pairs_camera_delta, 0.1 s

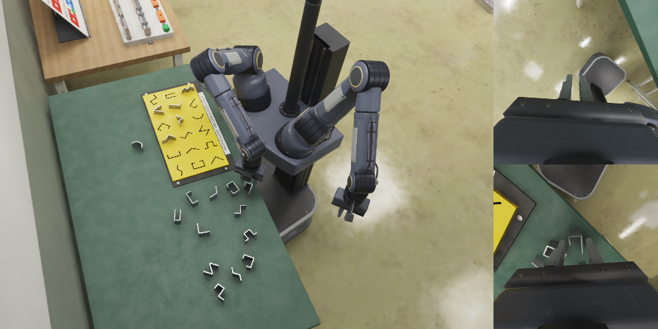R 9 67 1628, -6 54 84, 93 33 -14, 39. L 335 174 1474, -6 54 84, -91 -38 18, 13. Base. Camera 1457, 6 -54 -84

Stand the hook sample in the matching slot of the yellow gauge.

R: position x=+0 y=+2 z=+4 | L: position x=+0 y=+0 z=+0 | base forward=+0 left=+0 turn_left=+0.0
